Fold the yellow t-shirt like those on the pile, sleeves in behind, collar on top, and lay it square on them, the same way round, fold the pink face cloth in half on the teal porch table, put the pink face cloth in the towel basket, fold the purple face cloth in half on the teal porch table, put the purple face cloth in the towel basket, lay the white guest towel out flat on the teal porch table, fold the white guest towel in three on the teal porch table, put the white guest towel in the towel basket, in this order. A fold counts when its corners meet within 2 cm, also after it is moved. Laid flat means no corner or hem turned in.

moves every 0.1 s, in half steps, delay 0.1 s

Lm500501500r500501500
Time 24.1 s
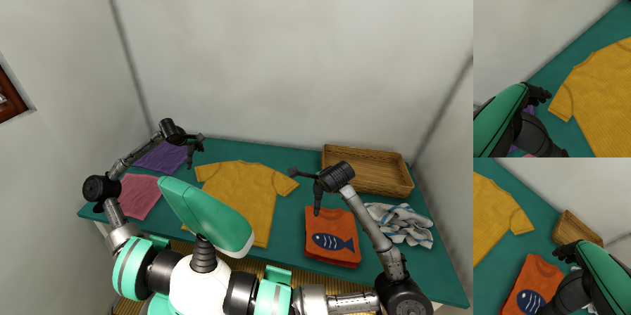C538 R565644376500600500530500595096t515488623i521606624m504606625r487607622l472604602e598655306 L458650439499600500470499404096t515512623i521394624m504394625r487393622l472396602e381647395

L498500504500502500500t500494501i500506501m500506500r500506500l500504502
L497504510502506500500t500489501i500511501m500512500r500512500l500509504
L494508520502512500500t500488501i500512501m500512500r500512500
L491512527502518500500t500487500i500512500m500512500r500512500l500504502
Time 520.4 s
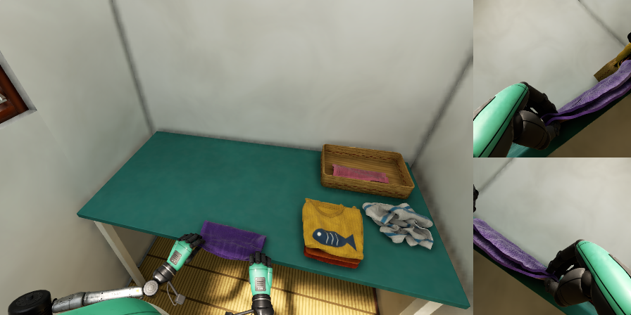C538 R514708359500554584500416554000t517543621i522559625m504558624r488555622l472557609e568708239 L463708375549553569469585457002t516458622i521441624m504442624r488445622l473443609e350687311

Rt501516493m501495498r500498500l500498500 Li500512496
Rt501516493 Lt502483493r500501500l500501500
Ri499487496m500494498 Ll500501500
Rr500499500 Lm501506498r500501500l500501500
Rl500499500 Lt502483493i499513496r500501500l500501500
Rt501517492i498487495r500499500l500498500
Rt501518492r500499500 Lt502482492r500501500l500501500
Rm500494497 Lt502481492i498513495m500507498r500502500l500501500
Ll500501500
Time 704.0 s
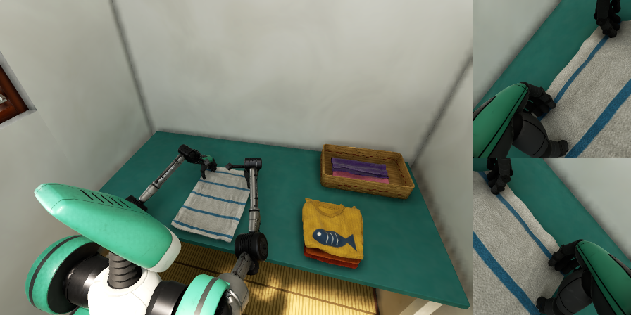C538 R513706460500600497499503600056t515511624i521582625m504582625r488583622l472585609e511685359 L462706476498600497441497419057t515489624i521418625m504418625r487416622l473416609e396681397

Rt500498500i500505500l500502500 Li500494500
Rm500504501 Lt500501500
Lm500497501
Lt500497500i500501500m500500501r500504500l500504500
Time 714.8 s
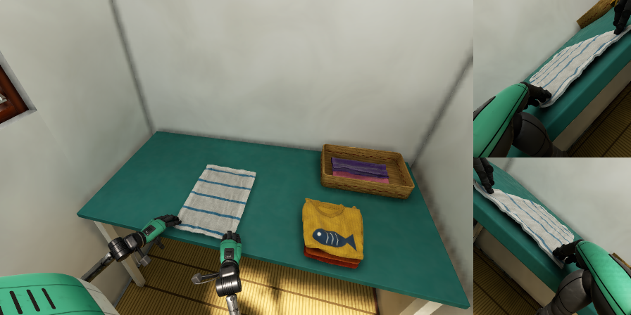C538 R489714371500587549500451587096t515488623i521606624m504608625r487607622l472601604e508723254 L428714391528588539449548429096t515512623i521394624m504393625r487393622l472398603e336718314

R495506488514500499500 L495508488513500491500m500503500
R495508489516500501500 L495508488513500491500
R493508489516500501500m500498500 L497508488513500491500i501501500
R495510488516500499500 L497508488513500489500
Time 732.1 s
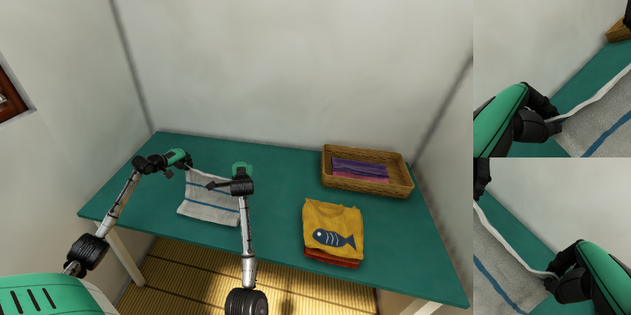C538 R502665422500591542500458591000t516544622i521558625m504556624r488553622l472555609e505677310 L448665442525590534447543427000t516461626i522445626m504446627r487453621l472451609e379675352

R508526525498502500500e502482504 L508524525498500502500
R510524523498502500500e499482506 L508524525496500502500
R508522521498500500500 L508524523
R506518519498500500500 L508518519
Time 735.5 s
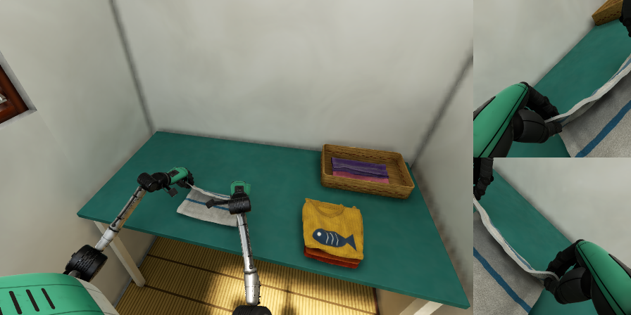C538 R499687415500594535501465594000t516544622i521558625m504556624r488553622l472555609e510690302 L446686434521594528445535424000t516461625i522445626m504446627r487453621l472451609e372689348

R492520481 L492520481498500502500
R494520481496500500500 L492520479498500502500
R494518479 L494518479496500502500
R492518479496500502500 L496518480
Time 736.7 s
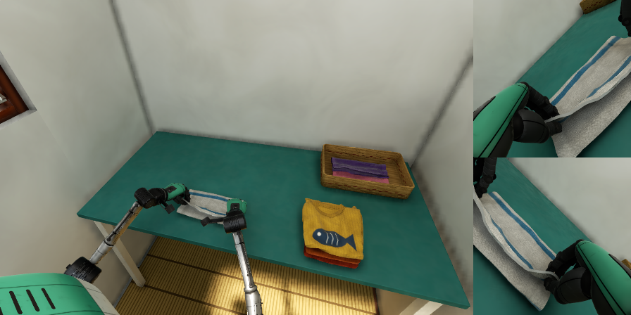C538 R495699403500596527500473596000t516544622i521558625m504556624r488553622l472555609e512699293 L442699422516596522444527422000t516461626i522446626m504446627r487453621l472451609e365699343

R497508492496500500500 L497508494496500502500
L498504496
hold
hold
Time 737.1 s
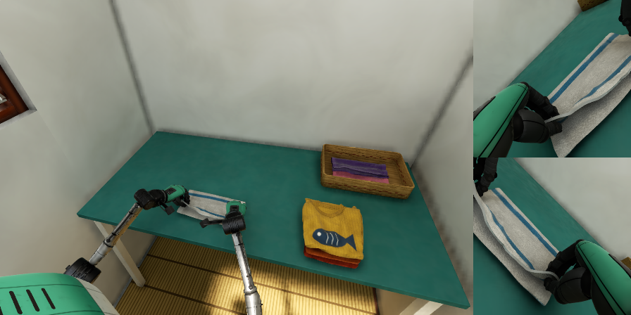C538 R495700402500597526500474597000t516544622i521558625m504556624r488553622l472555609e513700293 L441700421515597520444526421000t516461626i522446626m504446627r487453621l472451609e364700343

hold
R502496502 L502496502
R503492506502500500500 L501492506502500500500
R503488508 L503488510
R503484512502500500500 L505484512502502498500
R505480516504500500500 L505480514504502498500
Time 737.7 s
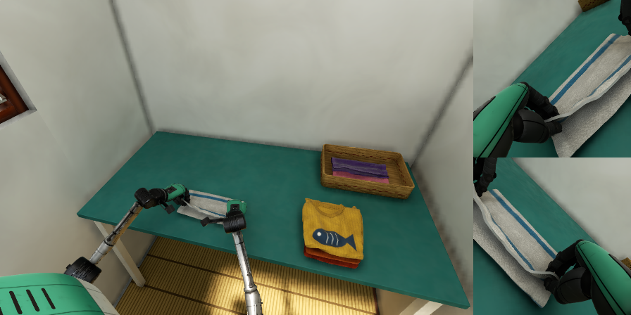C538 R495699403500596526500474596000t516544622i521558625m504556624r488553622l472555609e512698295 L442698423515597521444526422000t516461626i522446626m504446627r487453621l472451609e366698344

R506478519 L504480518
R508478519504500500500 L506480519504500498500
R508480521504500500500 L508478521
R508480521504500500500 L508480521502500498500
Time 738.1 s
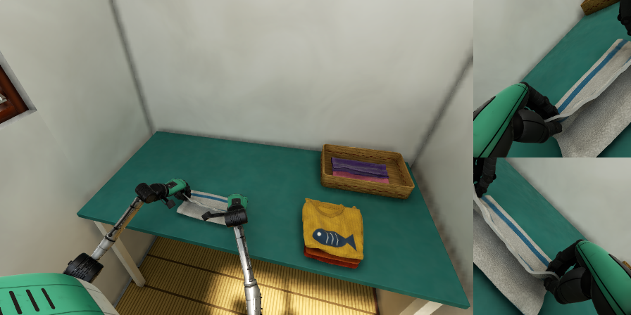C538 R497694407500596529500471596000t516544622i521558625m504556624r488553622l472555609e511695298 L443694427517596524443529423000t516461625i522446626m504446627r487453621l472451609e368695346

R506478521504500500500 L506478521504500498500
R506478523504500500500 L506480521504500496500
R508480523504500498500 L508480523
R510482523504500498500 L508482523502500498500
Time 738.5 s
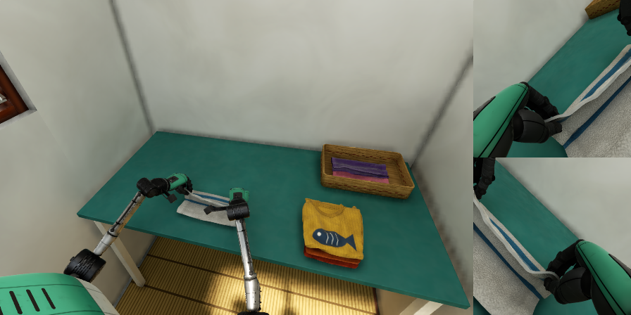C538 R498690412499595531500469595000t516544622i521558625m504556624r488553622l472555609e510692301 L445690432518595525444531424000t516460625i522446626m504446627r487453621l472451609e371691347

R508484523 L508482523504500498500
R508484523502500500500 L508484525
R508484523504500500500 L508484525502500498500
R508486523 L508486521
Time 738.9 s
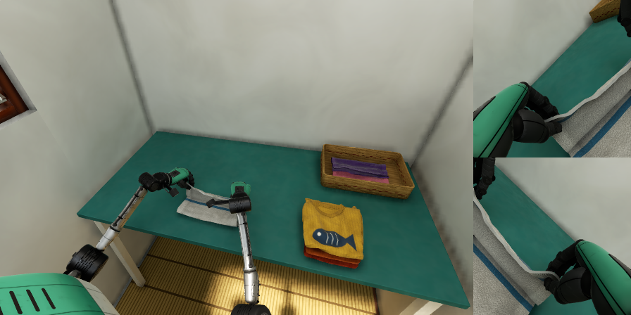C538 R500687418500594533500467594000t516544622i521558625m504556624r488553622l472555609e508687304 L447687437519594527444533424000t516460625i522446626m504446627r487453621l472451609e375686349

R506488519 L507490517
R505492514 L505492512
R503494510 L503494510502500498500t500485495
hold
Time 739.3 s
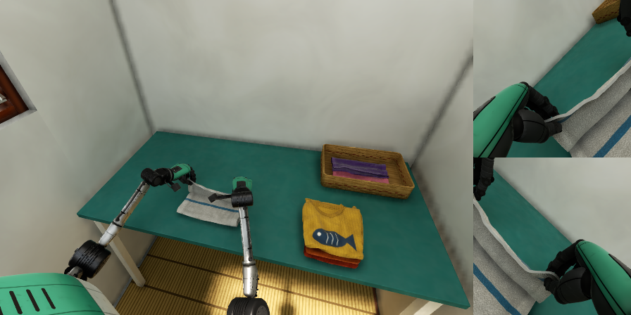C538 R501685422499594534500466594000t516544622i521558625m504556624r488553622l472555609e507684307 L448685441520594528444534425000t516460625i522446626m504446627r487453621l472451609e377683350

hold
R500498498
hold
hold
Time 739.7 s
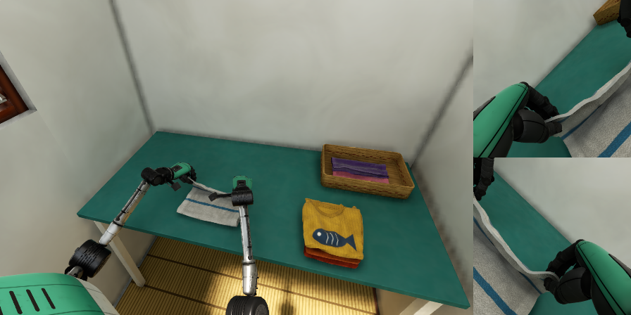C538 R501684422500594534500466594000t516544622i521558625m504556624r488553622l472555609e507684307 L448685441520594528444535425000t516460625i522446626m504446627r487453621l472451609e377683350

R498502498 L498500498
R498504496 L498504496
R497508492 L497508492
R497510488 L495510489498498502500
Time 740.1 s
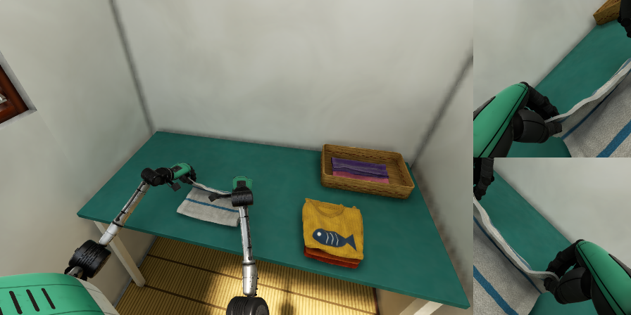C538 R501685421500594534500466594000t516544622i521558625m504556624r488553622l472555609e507685306 L448685441520594528444535425000t516460625i522446626m504446627r487453621l472451609e376684349

R495514486 L495512488
R495514484 L495514484
R493518483498500500500 L494516481
R493516483 L493516483498500502500
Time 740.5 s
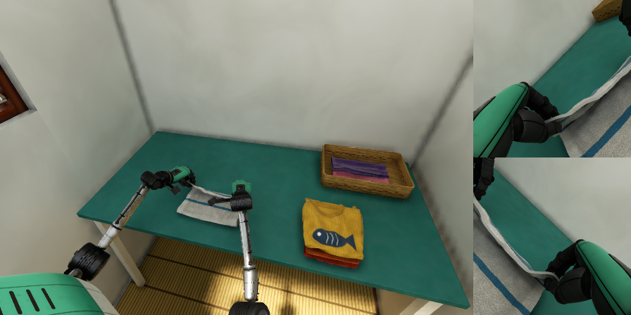C538 R500688418500594534500466594000t516544622i521558625m504556624r488553622l472555609e508689303 L447688438519594528445534424000t516460625i522446626m504446627r487453621l472451609e374688348

R494516481498500500500 L493516483
R494516481 L494516481
R494516481498500500500 L494516481498500500500
R494516481496500500500 L494516481496500502500
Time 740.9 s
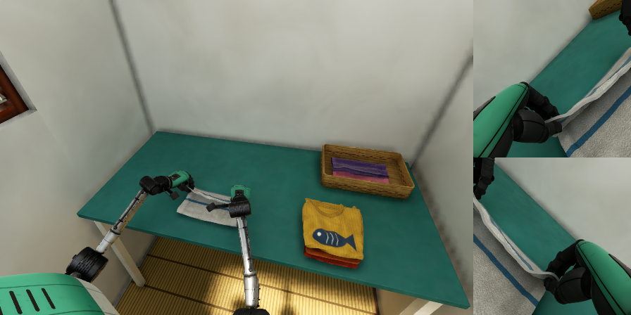C538 R499692415500594533500467594000t516544622i521558625m504556624r488553622l472555609e509693300 L446692434519595527444532423000t516460625i522446626m504446627r487453621l472451609e371692347

R494516481 L494514481
R494514481498500500500 L494514481498500502500
R494514481498500500500 L494514481
R494514481496500500500 L494514481498500502500
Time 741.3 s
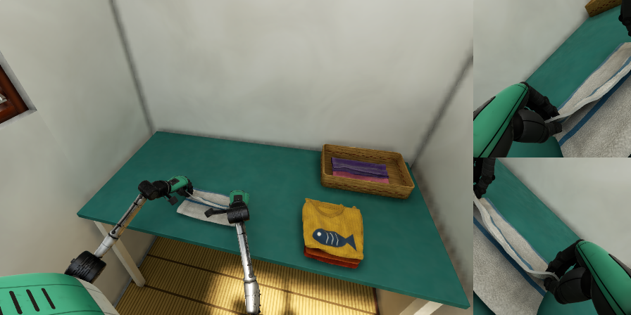C538 R498696411500595531500469595000t516544622i521558625m504556624r488553622l472555609e510696298 L444695430518595525444530423000t516460625i522446626m504446627r487453621l472451609e369695345

R494514481e511508487 L494514481
R494512481496500500500 L494512481496500504500
R494512481496500500500 L494512481
R493508483496500502500 L495508484496500502500
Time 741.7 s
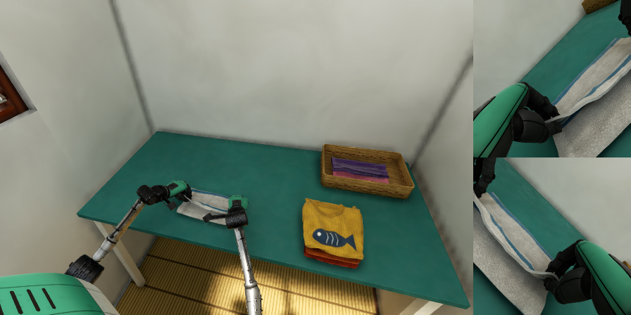C538 R496699407501596529500471596000t516544622i521558625m504556624r488553622l472555609e512698295 L443699426516596523444528422000t516460626i522446626m504446627r487453621l472451609e367698344

R495506488496500502500 L495506488
R497502492496500500500 L497504492498500502500
R499502494
hold
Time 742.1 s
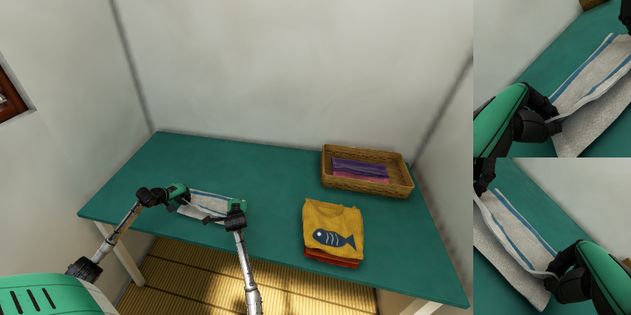C538 R495700404500596526501474596000t516544622i521558625m504556624r488553622l472555609e512699294 L442700424515597521444526422000t516460626i522446626m504446627r487453621l472451609e366699343

L500498498
R500498500
hold
Rt501515493i500488496
R498498496496500500500t501508497i500492498m500499500r500503500l500503500 L498498498496500504500t500492497i499503498m500502498r500496501l499496500
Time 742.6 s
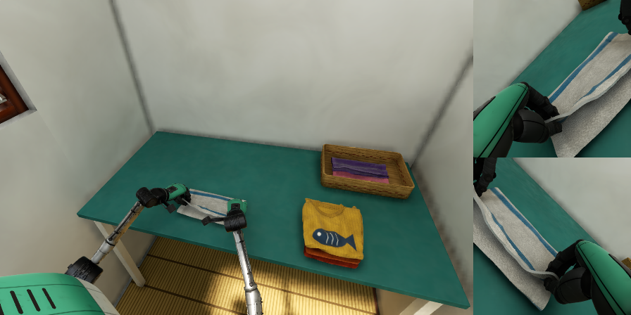C538 R496700404500597526501474597000t516543622i521558625m504556624r488553622l472555609e512699294 L442700423514597520443525421000t516461626i522445626m504446627r487453621l472451609e366699343

R499498494490500499500t499496500i500499499m500503501r500507500l500507500 L497498494491500505500t499497498i499501499m500500498r500494500l499495500
R499498494490498501500t499489502i500504500m500506502r500509500l501507500 L497498494491500505500t499506499i499494500m500493499r500487500l500487500
R499500494490498501500i500503500m500505501r500506500l500506500 L497498494491500505500t499502499i500499500m500498499r500494500l501494500
R501498494490500499500t499488502i500507501m500507501r500506500l500507500 L497498494491502507500t500508499i500494500m500493500r500491500l501493500
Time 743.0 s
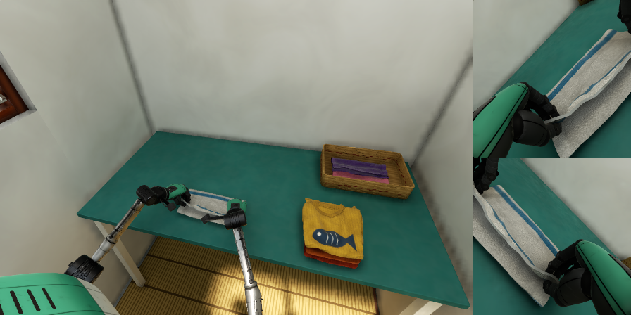C538 R495700402500598519500481598011t515535624i521561625m504561625r488561622l473562609e512697296 L441700422511598515443518420006t515463624i521442626m504442625r487442621l472441609e367697345

R499496494488500499500t500495500i500503500m500503500r500503500l500504500 L497498494491502507500t500503500i500498500m500498500r500497500
R499498492488500501500t500494500i500505500m500505500r500506500l500506500 L496498496491500505500t500508500i500493500m500492500r500492500l500492500
R501498492490500501500t500498500i500501500m500501500r500502500l500502500 L496496496493500505500t500503500i500497500m500497500r500497500l500496500
R501496494490500499500t500494500i500506500m500506500r500506500l500506500 L497496494493500507500t500507500i500493500m500492500r500492500l500492500
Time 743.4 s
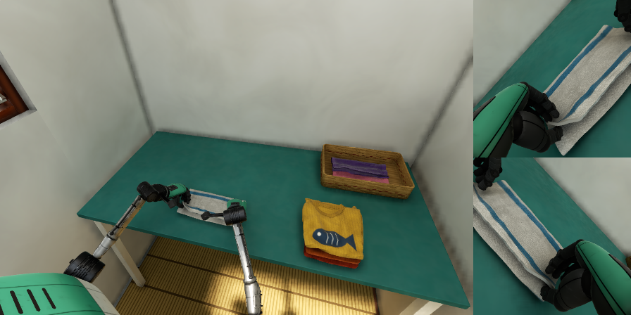C538 R495700401500599510500490599023t515527625i521566625m504566625r487566622l472568609e512694298 L440700421506599508441510420019t515470624i521436626m504436625r487436621l472434609e369694346

R499496494490500499500t500497500i500503500m500503500r500503500l500503500 L497498494491500507500t500502500i500498500m500498500r500498500l500497500
R499496494490500501500t500494500i500507500m500507500r500506500l500506500 L497496494491500505500t500507500i500493500m500493500r500493500l500493500
R501496494490500501500t500498500i500502500m500502500r500502500l500502500 L497496494491500505500t500503500i500497500m500498500r500498500l500498500
R501496494490500499500t500494500i500506500m500506500r500506500l500506500 L496496496491500505500t500508500i500493500m500493500r500493500l500493500
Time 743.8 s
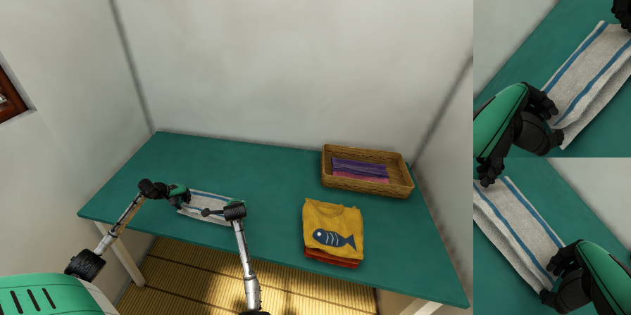C538 R495700399500600503500497600034t515523624i521572625m504572625r487572622l472574609e511692300 L439699419502600502441503419030t515476624i521430626m504430625r487430622l472428609e370692347

R499496494490500499500t500497500i500502500m500502500r500502500l500502500 L498496496491500505500t500503500i500498500m500498500r500498500l500498500
R499496494490500499500t500493500i500506500m500506500r500507500l500507500 L497496494491500507500t500507500i500493500m500493500r500493500l500493500
R501496494490500501500t500498500i500502500m500502500r500502500l500502500 L497496494493500505500t500502500i500498500m500498500r500498500l500497500
R501496492t500493500i500507500m500507500r500507500l500507500 L497496494496500504500t500507500i500493500m500493500r500493500l500493500
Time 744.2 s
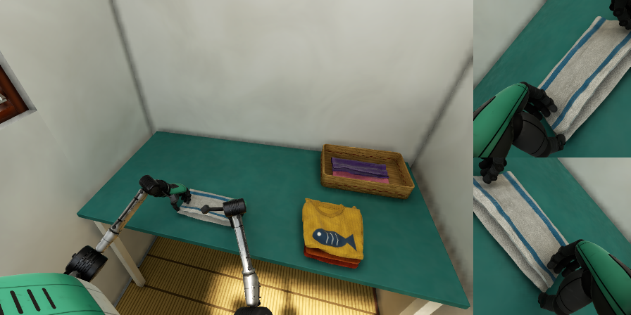C538 R495699398500600495500505600045t515517624i521577626m504577626r487577622l472579609e510689302 L439699418497600496441495419042t515482624i521425626m504424625r487424622l472422610e372689348

R499498492498500500500t500498500i500502500m500502500r500502500l500502500 L496498496t500503500i500498500m500498500r500498500l500498500
R501498492t500493500i500507500m500507500r500507500l501505500 L496498496t500507500i500493500m500493500r500493500l500494500
R501498494t500498500i500502500m500502500r500502500l500502500 L497498494t500502500i500498500m500498500r500498500l500498500
R501498494t500493500i500507500m500507500r500507500l501504500 L495498493t501507500i500493500m500493500r500493500l500493500
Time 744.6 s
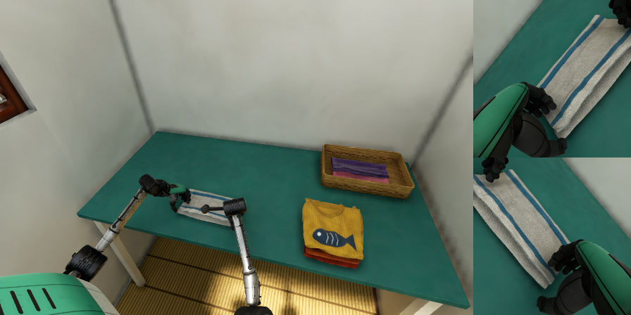C538 R495699396500600495500505600056t514512625i521582626m504582626r487583622l473584610e511689302 L438698417497600496441495419053t514487624i521419626m504419625r487419622l472416610e372689348

R499498494t501497500i500502500m500502500r500502500l500502500 L494498495t501502500i500498500m500498500r500498500l500498500
R499498492t501493500i500507500m500507500r500507500l501504500 L496498496t500507500i500493500m500493500r500493500l501497500e490498501
R501498492t500497500i500502500m500502500r500502500l500504499 L497498494t500503500i500498500m500498500r500498500
R501498492t500493500i500506500m500507500r500506500l500505499 L497498494t500508500i500493500m500493500r500493500l500492498
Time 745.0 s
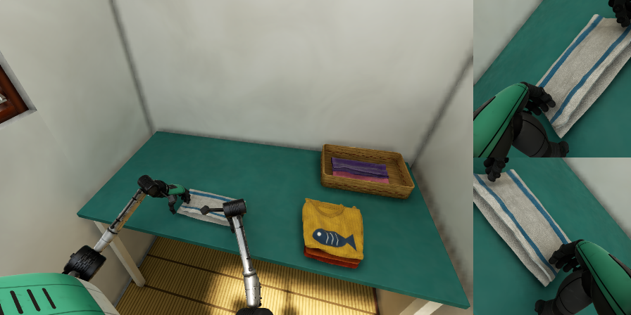C538 R495698395500600495500505600067t515506625i521588626m504588626r487589622l473589609e511690301 L437698416497600496441495419064t515493624i521413626m504413625r487413622l473414610e370689348

R499498494t500496500i500503500m500503500r500503500l499504499 L497500494t500503500i500497500m500498500r500497500l499495498
R499498494t500493500i500507500m500506500r500507500l499506498 L497498494t500507500i500493500m500493500r500493500l499492497
R501498492t500496500i500504500r500504500 L495498493t500503500i500497500m500497500r500497500l500496499
R501498492t500494500i499506500m500506500r500506500l500505498 L495498493t500507500i500493500m500492500r501493500l500494498
